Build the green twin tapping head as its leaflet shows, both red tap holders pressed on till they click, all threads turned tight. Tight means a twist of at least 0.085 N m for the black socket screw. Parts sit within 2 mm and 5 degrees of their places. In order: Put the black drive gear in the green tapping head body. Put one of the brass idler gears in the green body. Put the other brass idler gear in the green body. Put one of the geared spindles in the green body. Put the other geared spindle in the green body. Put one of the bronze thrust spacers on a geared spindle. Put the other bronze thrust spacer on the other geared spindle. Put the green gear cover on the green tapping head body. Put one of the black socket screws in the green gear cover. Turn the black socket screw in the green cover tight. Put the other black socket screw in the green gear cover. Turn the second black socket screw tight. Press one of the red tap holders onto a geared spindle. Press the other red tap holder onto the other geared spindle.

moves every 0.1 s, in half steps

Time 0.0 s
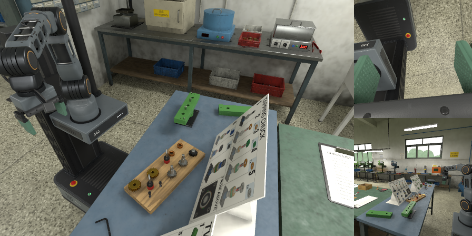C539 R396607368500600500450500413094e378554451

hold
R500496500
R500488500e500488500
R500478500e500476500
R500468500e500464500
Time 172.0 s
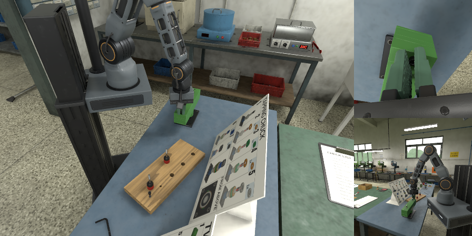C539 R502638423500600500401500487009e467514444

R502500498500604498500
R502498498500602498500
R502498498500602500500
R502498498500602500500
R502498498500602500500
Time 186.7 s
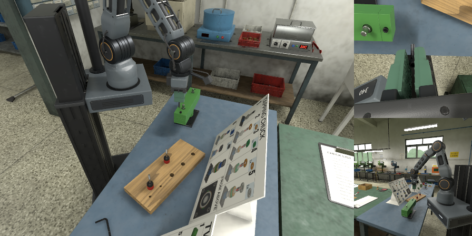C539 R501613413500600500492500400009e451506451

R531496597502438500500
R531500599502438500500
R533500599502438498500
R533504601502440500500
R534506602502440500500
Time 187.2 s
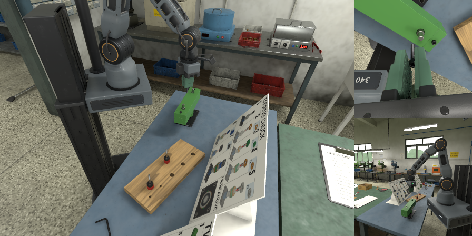C539 R509613439500600500547500412009e450506458

R534508606502440500500
R534510606502442500500
R531516601502446500500
R528524591502452500500
R524536574502460498500
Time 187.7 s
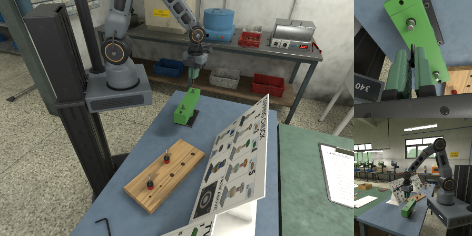C539 R518617465499600500585500447009e458507464

R517544554502468498500
R512544533502476500500
R506540515500482500500
R503526504500490500500
hold
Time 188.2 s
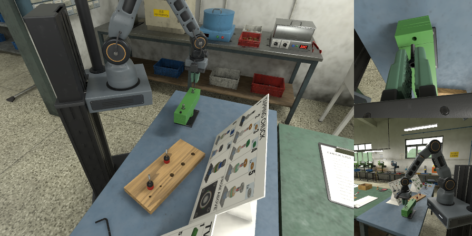C539 R520627474500600500594500465009e467511467

hold
hold
R502502500
R502506500
R504510499
R502510500
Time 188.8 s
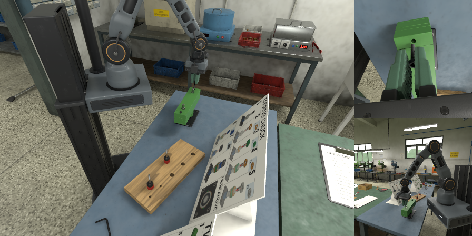C539 R521628473500600500594500465009e469512468

R502510500
R500510500
R500510500
R500510500
R500510500
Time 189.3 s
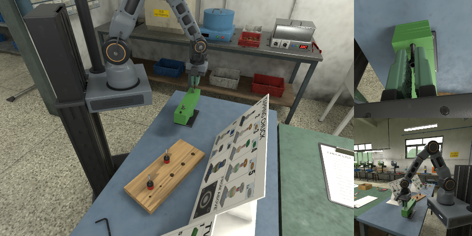C539 R521631473500600500594500465009e471513468

R500512500
R500512500
R500510500
R500510500
R500510500
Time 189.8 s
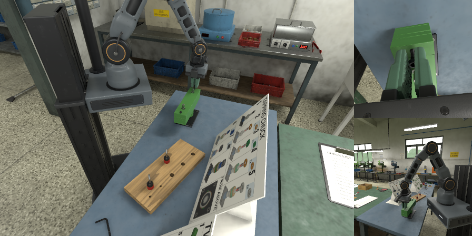C539 R521634473500600500594500465009e473514468

R500510500
R500510500
R500510500
R500510500
R500510500
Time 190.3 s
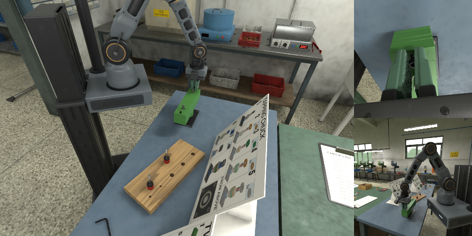C539 R521637474500600500594500465009e475516468

hold
hold
hold
R502500498500550500500
R502500498500600500500
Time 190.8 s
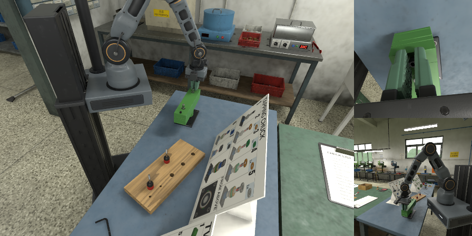C539 R521638474500600500588500453008e476516468

R502500500498618500500
R502500500498620500500
R502500500500622500500
R502500498500622500500
R502500498500620500500
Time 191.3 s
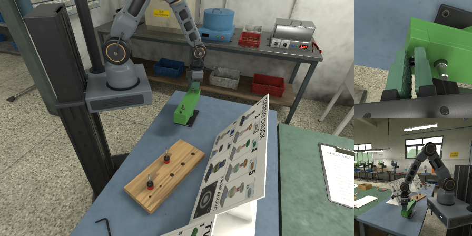C539 R521638474500600500497500400008e476516469

R502500498500620500500
R502500498498622500500
R502500498498622500500
R502500498500622498500
R502500498500622498500
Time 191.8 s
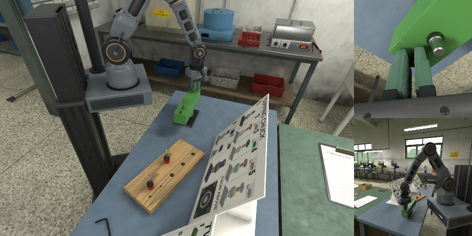C539 R521638474500600500409500459008e476516468

R502500498498620500500
R502500498498620500500
R502498498500622500500
R502498498500622500500
R502498498498622500500
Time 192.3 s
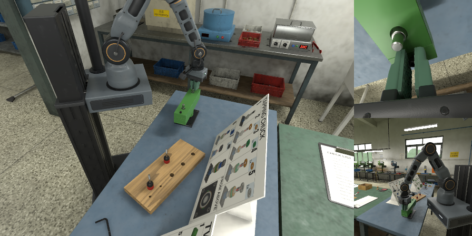C539 R521638474500600500423500563008e476516468

R502498498498614500500
R502498498500572498500
hold
hold
hold
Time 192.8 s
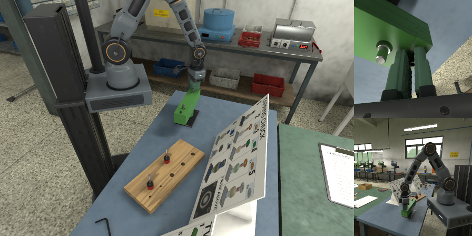C539 R521638474500600500466500594008e476516468

R502502498500496500510
R502504498500484500505
R502504498498444500500
R502504498498404500500
R500502500500384500500
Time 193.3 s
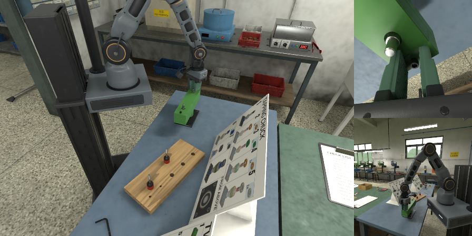C539 R521638473500600499425500566015e477517469

R498500500502380500500
R500500500502380500500
R500500500500380500500
R500500500500380500500
R500498500500380500500
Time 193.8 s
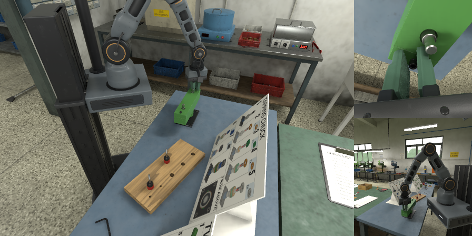C539 R521638473500600500408500462013e477517469

R500498500500380500500
R500500500500380500500
R500500500500382500500
R500500500500382500500
R500500500500380500500
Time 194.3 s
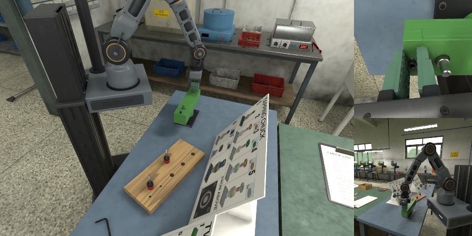C539 R521638473500600500493500400013e476516469

R500500500500380500500
R500500500500380500500
R500500500500380500500
R500500500500380500500
R500500500500380500500
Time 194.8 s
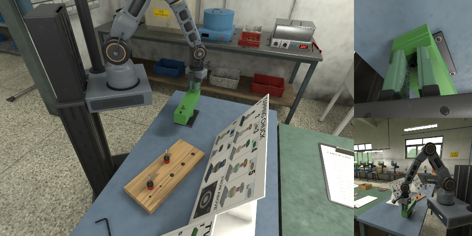C539 R521638474500600500587500450013e476516469

R500500500500380500500
R500500500500384500487
R500500500500408500500
R500500500500438500500
R502500500500480500500
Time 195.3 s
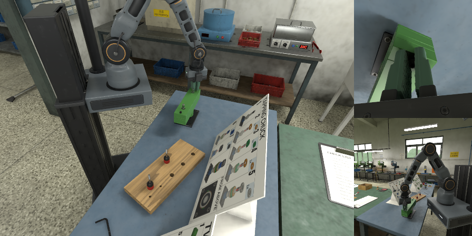C539 R521638474500600500596500529009e476517469

R502500500500520500500
R502500500500562500500
R502500500500594500500
R502500500500610500500
R502500500500614500500
